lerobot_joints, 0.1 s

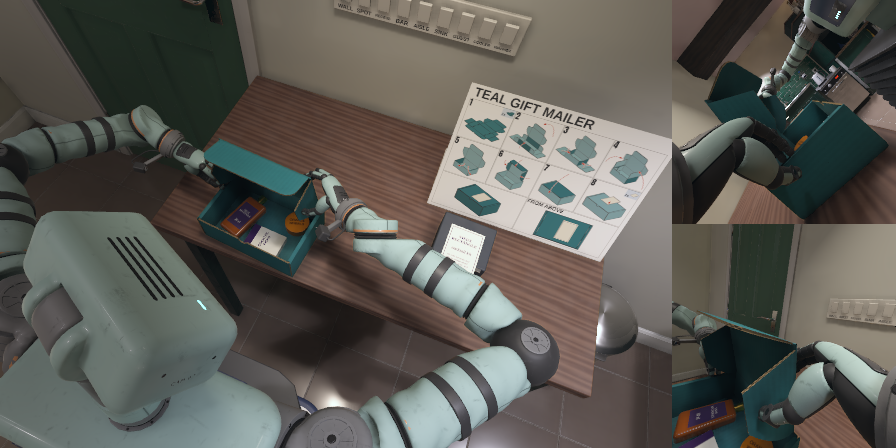R joints 80 63 -70 118 44 -24 97, 513 -2 968, -1 73 -69, 87 35 35, 51, tips 12 7 104, 18 72 105, 3 71 105. L joints 77 74 -85 80 -27 77 49, 514 227 880, -2 -55 -84, 5 84 -55, 16, tips 13 -26 105, 18 -54 106, 3 -55 105. Torso joints 180. Base. Camera 91 -223 1686, 46 17 -87, 38 -93 2
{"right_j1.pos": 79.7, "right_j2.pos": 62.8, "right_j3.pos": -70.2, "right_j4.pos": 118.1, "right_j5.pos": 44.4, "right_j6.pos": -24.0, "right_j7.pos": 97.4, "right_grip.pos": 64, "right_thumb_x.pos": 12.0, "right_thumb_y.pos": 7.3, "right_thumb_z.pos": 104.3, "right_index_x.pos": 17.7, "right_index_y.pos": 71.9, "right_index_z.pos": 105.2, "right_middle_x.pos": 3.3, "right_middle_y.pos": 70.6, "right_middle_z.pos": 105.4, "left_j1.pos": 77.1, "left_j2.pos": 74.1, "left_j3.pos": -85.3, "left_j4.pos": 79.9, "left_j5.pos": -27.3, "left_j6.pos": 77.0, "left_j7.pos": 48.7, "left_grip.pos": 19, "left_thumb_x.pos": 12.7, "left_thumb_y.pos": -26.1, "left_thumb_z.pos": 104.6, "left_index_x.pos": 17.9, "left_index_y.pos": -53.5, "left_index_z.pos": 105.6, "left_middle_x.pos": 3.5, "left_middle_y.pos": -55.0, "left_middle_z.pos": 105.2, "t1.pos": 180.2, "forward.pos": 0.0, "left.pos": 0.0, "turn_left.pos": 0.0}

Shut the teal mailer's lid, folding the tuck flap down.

{"right_j1.pos": 80.0, "right_j2.pos": 62.8, "right_j3.pos": -70.3, "right_j4.pos": 117.9, "right_j5.pos": 44.6, "right_j6.pos": -23.9, "right_j7.pos": 97.3, "right_grip.pos": 62, "right_thumb_x.pos": 13.1, "right_thumb_y.pos": 8.1, "right_thumb_z.pos": 104.4, "right_index_x.pos": 17.7, "right_index_y.pos": 70.6, "right_index_z.pos": 106.0, "right_middle_x.pos": 3.3, "right_middle_y.pos": 70.7, "right_middle_z.pos": 105.4, "left_j1.pos": 77.0, "left_j2.pos": 73.3, "left_j3.pos": -86.0, "left_j4.pos": 79.6, "left_j5.pos": -28.1, "left_j6.pos": 76.3, "left_j7.pos": 49.1, "left_grip.pos": 1, "left_thumb_x.pos": 12.7, "left_thumb_y.pos": -26.1, "left_thumb_z.pos": 104.6, "left_index_x.pos": 17.9, "left_index_y.pos": -48.7, "left_index_z.pos": 104.7, "left_middle_x.pos": 4.3, "left_middle_y.pos": -47.2, "left_middle_z.pos": 105.1, "t1.pos": 179.4, "forward.pos": -0.2, "left.pos": 0.1, "turn_left.pos": 0.0}
